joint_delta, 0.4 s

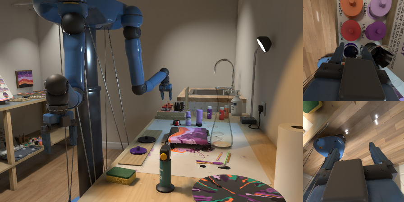R joints 45 9 104 0 -113 -45, 363 -499 132, 0 0 -100, 1 -100 0, 94. L joints 91 4 110 -6 -95 14, 52 652 145, -11 32 -94, 96 29 -1, 56. Torso joints 757. Base. Camera 1138 -967 426, -60 78 -15, 79 61 -1

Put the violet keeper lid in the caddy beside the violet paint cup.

L428433640557382288504 B500500500
